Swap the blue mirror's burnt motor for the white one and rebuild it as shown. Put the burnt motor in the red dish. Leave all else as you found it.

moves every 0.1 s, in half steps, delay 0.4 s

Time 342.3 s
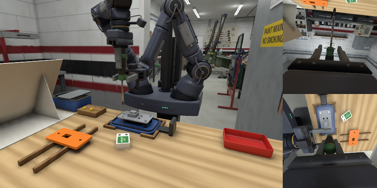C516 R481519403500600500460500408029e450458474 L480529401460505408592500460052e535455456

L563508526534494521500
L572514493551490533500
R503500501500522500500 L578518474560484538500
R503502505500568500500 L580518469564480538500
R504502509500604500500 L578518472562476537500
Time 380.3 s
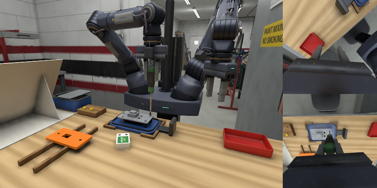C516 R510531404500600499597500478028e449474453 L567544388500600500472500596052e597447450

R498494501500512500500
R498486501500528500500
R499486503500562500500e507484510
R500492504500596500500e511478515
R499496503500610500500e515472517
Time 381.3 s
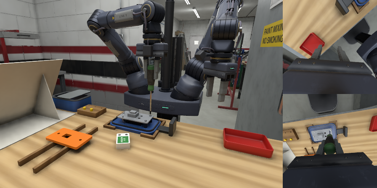C516 R510529404500600500584500446028e451471455 L567544388500600500472500596052e598447450

R499498503500616500500
R499498503498614501500
R499500503498616501500
R499498503500614500500
R499498503499616498500e516486510
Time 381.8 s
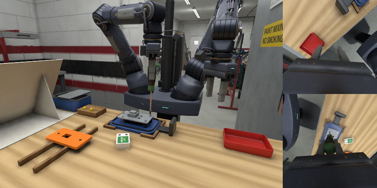C516 R510529404499600500492500400028e456464460 L567544388500600500472500596052e598447450

R499498503500616500500
R500500504500616500500
R502498504500614500500
R500498504500614500500
R499498503498616501500
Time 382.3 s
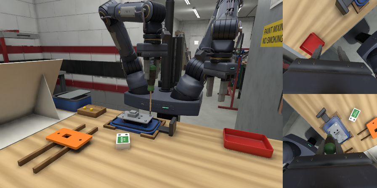C516 R510529404499600500409499459028e462458464 L567544388500600500472500596052e597447450

R499500503498614501500
R499498503500612500500e515492508
R498498501499614498500
R498500501500606500500
R500508504500562500500
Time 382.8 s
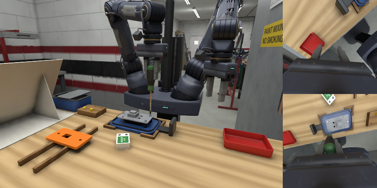C516 R510529404500600501421499561028e468454468 L567544388500600500472500596052e597447450

R502514504498508501500
R499510503498448501500
R499504503502406499500
R496504502502386499500
R499504503502380499500
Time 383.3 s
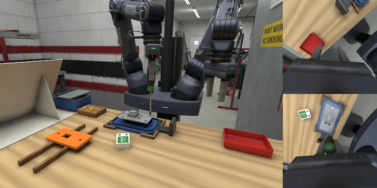C516 R510530404501600501498499600028e473452470 L567544388500600500472500596052e597447450

R499504503500382500500e472518482
R499504503500380500500
R497504504502380499500
R497504504502382499500
R499504503500380500500
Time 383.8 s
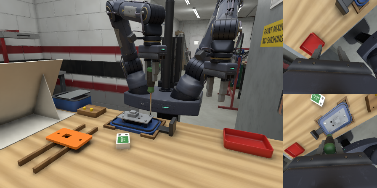C516 R510531404500600501429499570028e469454468 L567544388500600500472500596052e597447450

R499504503500382500500
R499504503500382500500e474522481
R499504503500380500500
R499504503500382500500
R499504503500382500500
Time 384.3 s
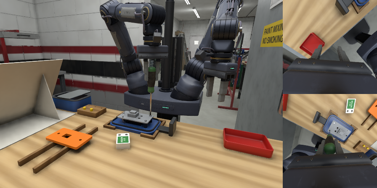C516 R510531404499600500405499469028e463458464 L567544388500600500472500596052e597447450

R499504503500384500500e475528479
R499504503500382500500
R496504502500380500500
R497506504500380500500
R499506503500384500500
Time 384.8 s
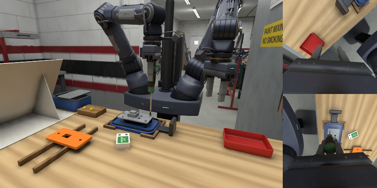C516 R510531404499600499483499401028e457463460 L567544388500600500472500596052e597447450

R499504503500384500500e478536477
R498506501500382500500
R498506501502390499500
R498506501500428500500
hold
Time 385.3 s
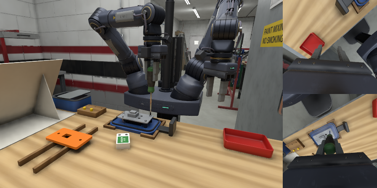C516 R510531404500600499579500438028e451470456 L567544388500600500472500596052e597447450

R499506503499494498500
hold
hold
R499494503500512500500
R499486503500530500500
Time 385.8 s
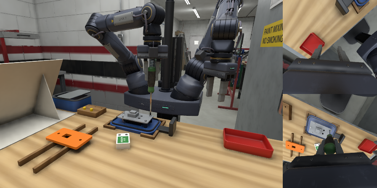C516 R510530404500600499600500507028e448476452 L567544388500600500472500596052e597447450

R499486503500564500500
R499492503500594500500e510478513
R499496503500612500500e511476515
R499498503500614500500
R501498502498614501500
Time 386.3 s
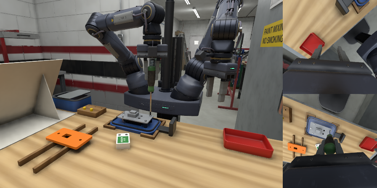C516 R510529404500600499600500498028e449474453 L567544388500600500472500596052e598447450

R499498503498616501500
R499498503500614500500e518480516
R499498503500614500500
R499500503500614500500
R499498503500614500500
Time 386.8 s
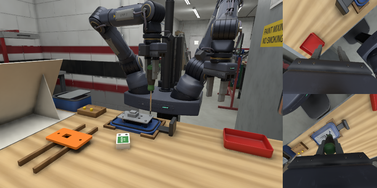C516 R510529404500600499553500415028e453467457 L567544388500600500472500596052e597447450

R499498503500612500500
R499498503498612501500e519486511
R501498502498616501500
R499498503500614500500
R499498503499614498500
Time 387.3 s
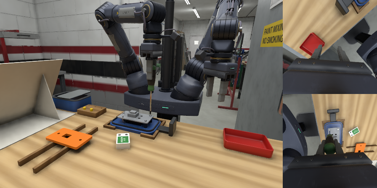C516 R510529404499600500451500413028e459461462 L567544388500600500472500596052e598447450

R500500504499616498500
R500500504500614500500
R501498502500612500500
R501498502500616500500e517490508
R499498503500616500500
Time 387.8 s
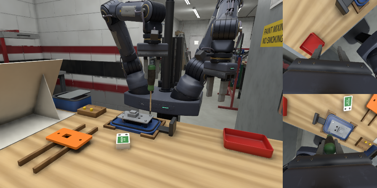C516 R510529404499600501400499501028e464457466 L567544388500600500472500596052e598447450

R499500503500614500500
R501500502498606501500
R499506503498560501500
R499512503500508500500
R499510503500448500500
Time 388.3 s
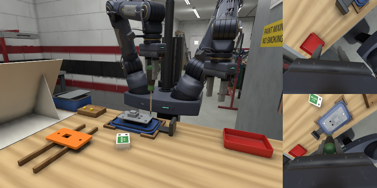C516 R510529404500600501452499588028e470454469 L567544388500600500472500596052e597447450

R499504503500406500500
R499504503500386500500
R499506503502382499500e470516483
R499506503502384499500
R497504504502380499500
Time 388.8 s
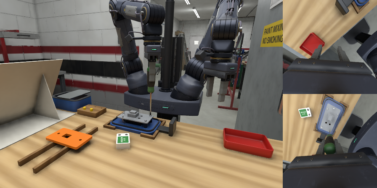C516 R510530404500600501483499599028e472453470 L567544388500600500472500596052e597447450

R497506504500382500500
R499506503500382500500
R499506503500382500500
R499506503502384499500e473522480
R499504503500382500500
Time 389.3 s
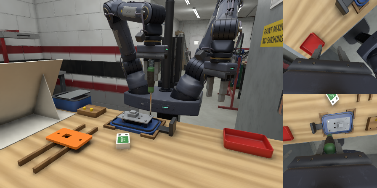C516 R510530404499600501406499533028e466456466 L567544388500600500472500596052e597447450

R499504503500380500500
R499506503500382500500
R499506503500384500500e474528481
R499506503500382500500
R498506501500384500500
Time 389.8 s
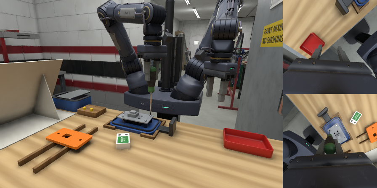C516 R510530404499600500426499432028e460460462 L567544388500600500472500596052e597447450

R499506503500382500500
R499506503500384500500e476530478
R499506503500382500500
R498506501500382500500
R498506501500382500500
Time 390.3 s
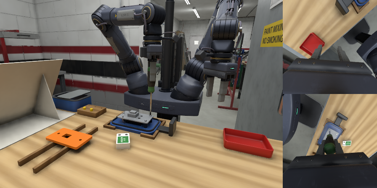C516 R510530404499600499526499403028e454466458 L567544388500600500472500596052e598447450

R499506503500390500500e481536478
R497506504499430498500
hold
hold
R501506502
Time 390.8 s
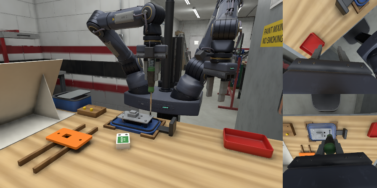C516 R510530404500600499597500478028e449473453 L567544388500600500472500596052e597447450

R501504502500500500500
R501494502500510500500
R499486503500528500500
R499484503500562500500
R499492503500596500500
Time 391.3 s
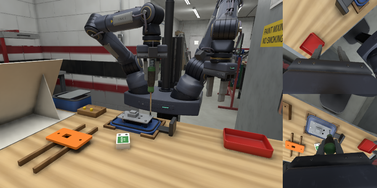C516 R510530404501600499600499508028e447476452 L567544388500600500472500596052e597447450

R501498502500610500500e515474517
R499498503500614500500
R499498503500614500500
R499498503500616500500
R499498503500612500500e518480514
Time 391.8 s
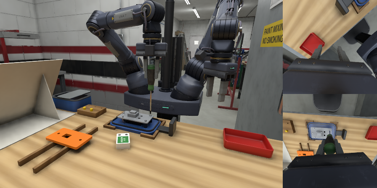C516 R510528404500600499593500464028e450472454 L567544388500600500472500596052e597447450

R499498503498614501500
R499500503498614501500
R501498502500614500500
R499498503500614500500e519486509
R499498503500614500500
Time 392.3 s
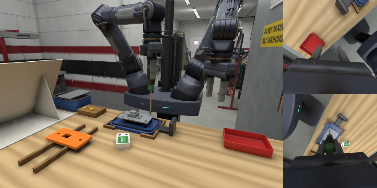C516 R510529404500600500513500401028e455465459 L567544388500600500472500596052e597447450

R499500503500616500500
R501498502500614500500
R500498504500616500500
R500498504500614500500
R499500503498616501500
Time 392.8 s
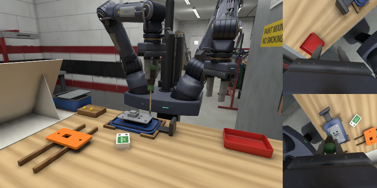C516 R510529404499600500419499441028e460460463 L567544388500600500472500596052e597447450

R499498503498616501500e517490512
R499498503499614498500
R499500503499614498500
R501498502500614500500
R501500502500604500500
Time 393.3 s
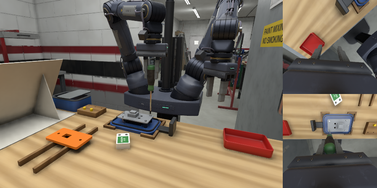C516 R510529404499600501409499542028e467455467 L567544388500600500472500596052e597447450

R499506503500560500500
R497514504500506500500
R499510503498448501500
R500506504500406500500
R499506503500384500500
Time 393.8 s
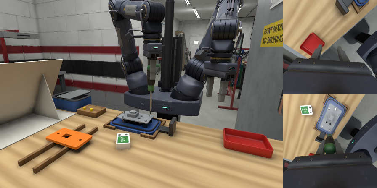C516 R510529404501600501492499600028e473453470 L567544388500600500472500596052e598447450

R499506503502382499500e471516481
R499506503502382499500
R499506503502382499500
R499506503500382500500
R499506503500382500500
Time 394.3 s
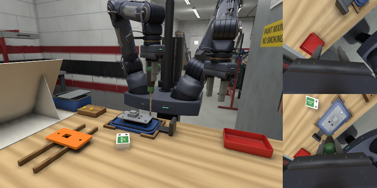C516 R510530404500600500445500584028e470454469 L567544388500600500472500596052e597447450

R499506503502384499500e474520481
R499506503502382499500
R497506504500384500500
R497506504500380500500
R499506503500382500500e473526480
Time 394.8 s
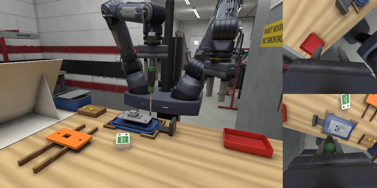C516 R510530404499600500400499490028e464457465 L567544388500600500472500596052e597447450

R499506503501380502500
R498506501500384500500
R498506501500384500500
R499506503500380500500e475530479
R499506503500380500500
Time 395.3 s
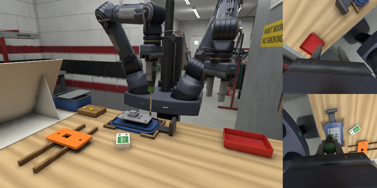C516 R510530404499600499462499407028e457462461 L567544388500600500472500596052e597447450

R496506502500380500500
R498506501500384500500
R499506503500382500500e480538476
R499506503500390500500
R498506501500430500500
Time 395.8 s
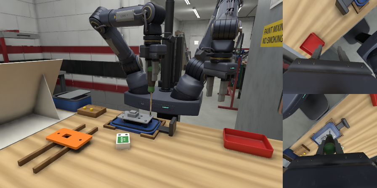C516 R510530404499600499564500423028e452469456 L567544388500600500472500596052e597447450

R498506501499474498500
hold
R499506503
R499504503500502500500
R499494503500512500500
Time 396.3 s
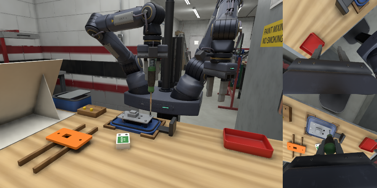C516 R510530404500600499600500506028e448476452 L567544388500600500472500596052e597447450

R499486503500528500500
R499486503500562500500
R499492503500594500500e511478515
R501496502500612500500e514476516
R501498502500614500500
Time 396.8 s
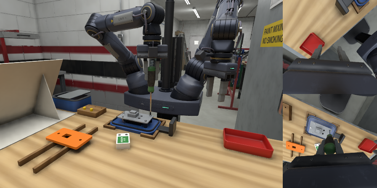C516 R510530404500600499600500504028e448476452 L567544388500600500472500596052e597447450

R499498503498612501500
R499498503498614501500
R499498503500614500500e518480514
R499498503500614500500
R499500503500612500500
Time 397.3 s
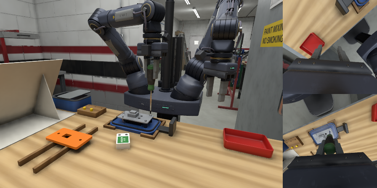C516 R510528404500600500570500429028e452469456 L567544388500600500472500596052e598447450

R499498503500614500500
R499498503500614500500
R499498503500614500500e519484511
R499500503498612501500
R499500503498612501500
